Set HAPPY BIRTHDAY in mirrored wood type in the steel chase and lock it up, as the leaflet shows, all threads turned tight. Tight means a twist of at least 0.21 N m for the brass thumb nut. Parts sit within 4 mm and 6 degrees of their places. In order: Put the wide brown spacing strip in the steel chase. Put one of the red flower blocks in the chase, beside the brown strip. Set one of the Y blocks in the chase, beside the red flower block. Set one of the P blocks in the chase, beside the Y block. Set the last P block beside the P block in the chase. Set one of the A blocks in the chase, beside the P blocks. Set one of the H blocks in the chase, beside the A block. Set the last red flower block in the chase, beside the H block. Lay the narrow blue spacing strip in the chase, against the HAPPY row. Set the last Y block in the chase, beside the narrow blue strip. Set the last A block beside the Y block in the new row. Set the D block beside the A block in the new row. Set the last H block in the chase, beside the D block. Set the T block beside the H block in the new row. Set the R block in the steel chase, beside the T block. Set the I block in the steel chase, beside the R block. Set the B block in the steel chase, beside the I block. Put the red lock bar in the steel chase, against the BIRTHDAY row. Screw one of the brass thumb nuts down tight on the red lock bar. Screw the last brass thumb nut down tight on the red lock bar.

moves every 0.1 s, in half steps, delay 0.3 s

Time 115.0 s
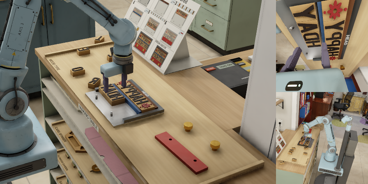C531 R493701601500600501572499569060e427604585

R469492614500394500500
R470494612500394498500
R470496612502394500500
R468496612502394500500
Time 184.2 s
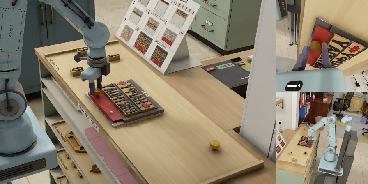C531 R473707597503600499524500597035e416601574

R487498495500406500500
R489500494500410500500
R490500490500410500500
R492500490500410500500
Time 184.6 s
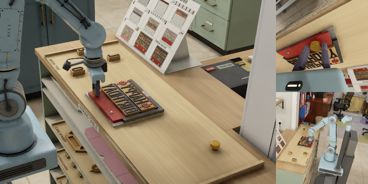C531 R470707597502600501454500589035e414600572

R494500489500410500500
R497500487500412500500
R497500487500412500500
R501500488500410500500
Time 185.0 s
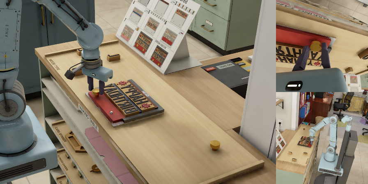C531 R468707595501600502412500547035e412600572

R503500486500410500500
R505500487500410500500
R506502489500408500500
R508502492500408500500
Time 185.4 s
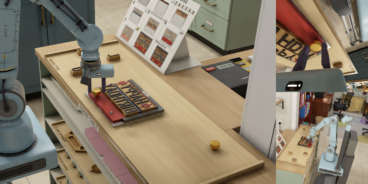C531 R468707592500600502404500473035e412600571

R512502492500406500500
R511500494500414500500
R509500498500450500500
R502500500500484500500
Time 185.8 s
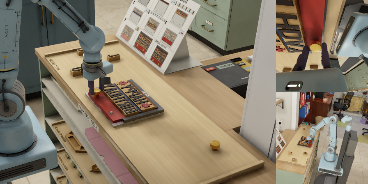C531 R470707590499600501445500416035e414600571

R500500500
hold
R500500500500502500465
hold
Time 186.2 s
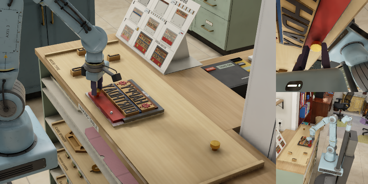C531 R471707590499600501466500406035e415600571

hold
hold
hold
hold
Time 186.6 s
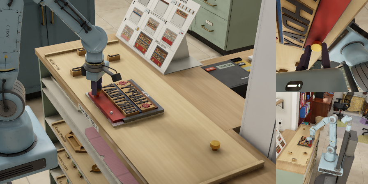C531 R471707590499600501465500406029e415600571

R498500498500508500500
R496500501500544500500
R491500504500580500500
R492500507500592500500
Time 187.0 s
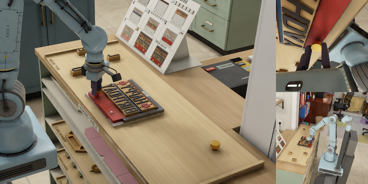C531 R471707590499600501463500407028e415600571

R492500508500592500500
R494500509500592500500
R495500511500592500500
R497500512500592500500
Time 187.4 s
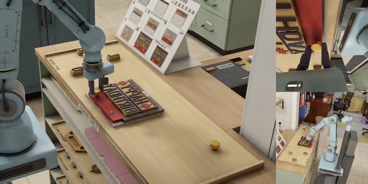C531 R469707591499600502415500448028e413600571

R500500510500592500500
R502500511500590500500
R504500511500590500500
R506500510500592500500
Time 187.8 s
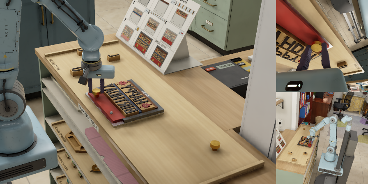C531 R468708594501600502401500516028e413600571

R506500510500592500500
R508500508500592498500
R509500506500592498500
R511500505500592500500
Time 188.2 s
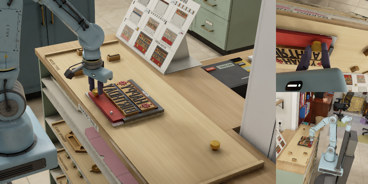C531 R469708596502600501434500575028e414600572

R512500503500594500500
R512500501500596500500
R513500499500596500500
R511500496500598500500
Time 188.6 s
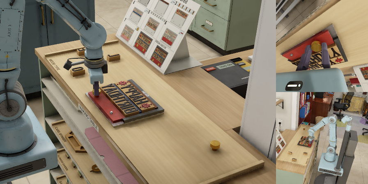C531 R472708597502600500500500600028e416601573

R511500494500600500500
R510500492500600500500e509502496
R508500490500600500500e507500495
R506500489500604498500e504500499
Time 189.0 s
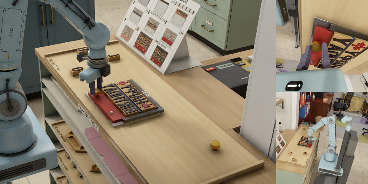C531 R474708596502600499568500573028e418601574

R503500488500604498500
R501500488500604498500
R499500487500604498500
R496500489500604498500
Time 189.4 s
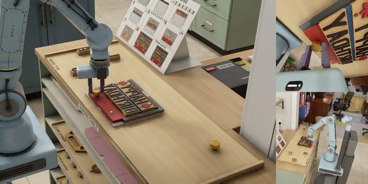C531 R475708594500600498600500503028e419601574

R494500489500604498500
R492500490500602498500
R493500494500572498500
R498500498498530498500
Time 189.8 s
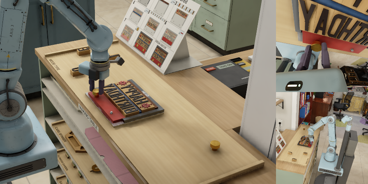C531 R475708591499600499572500431028e418601574

R500500500498506500500
hold
R500500500498500500510
R500500500498500500507
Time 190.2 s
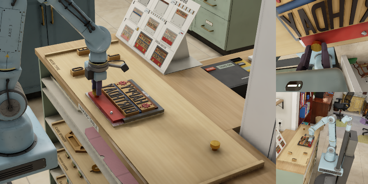C531 R474708590499600499546500411028e417601573

hold
hold
R500500500500498500500
R503500503500470500500
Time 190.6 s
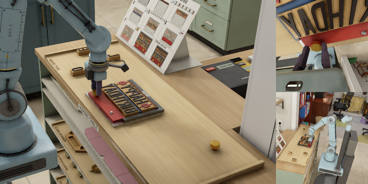C531 R474708590499600499546499411035e417601573

R509498504500428500500
R513498507500404500500
R510498510500398500500
R505500513500398500500
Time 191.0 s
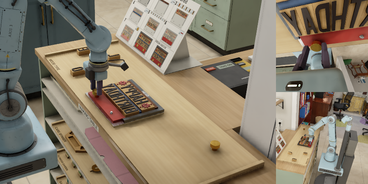C531 R475708591499600498568499426035e418601574

R503500515500398502500
R501500515500398502500
R497500516500396500500
R493500515500394500500
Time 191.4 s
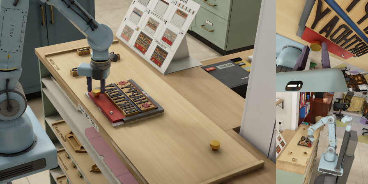C531 R476707593501600498599499486035e419601574

R491500512500396500500
R488500510500396500500
R486500507498398500500
R487500505498402500500
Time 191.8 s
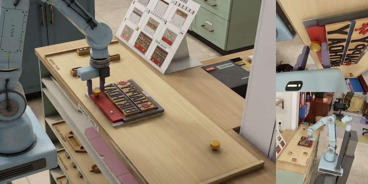C531 R475707596502600499573499569035e418601574

R485500501500402502500
R486500499500402502500
R488500497500406500500
R489500495500410500500
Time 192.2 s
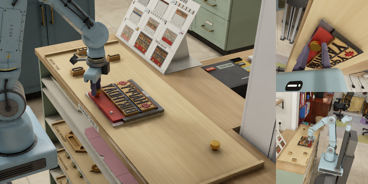C531 R472707597502600500505500600035e416601573

R488500491500408500500
R490500492500408500500
R492500490500410500500
R494500489500410500500
